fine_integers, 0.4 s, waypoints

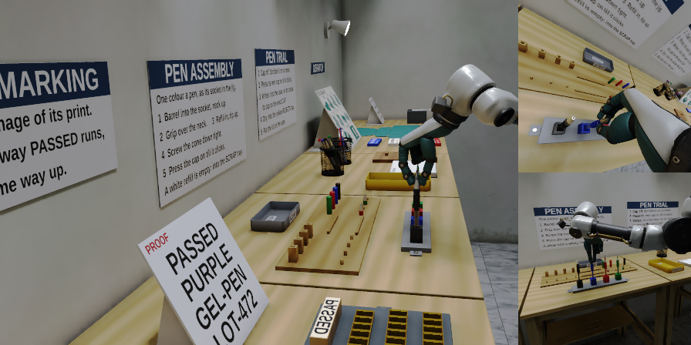R 495 -317 131, 0 1 -100, 14 -99 -1, 6, tips 15 36 124, 24 57 125, 5 55 124, -10 43 56, -22 42 51. Base. Camera 1478 355 394, -62 -76 -20, -77 64 -5
49489,-31673,13141,-31268,-2182,33,558,1497,3564,12423,2359,5718,12503,547,5528,12415,-998,4332,5615,-2194,4227,5063,0,0,0

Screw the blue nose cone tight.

49449,-31768,13242,-27302,-15432,29,1359,1492,3237,12431,2369,6084,12519,557,6151,12453,-998,4231,5915,-2194,4127,5363,3,2,0
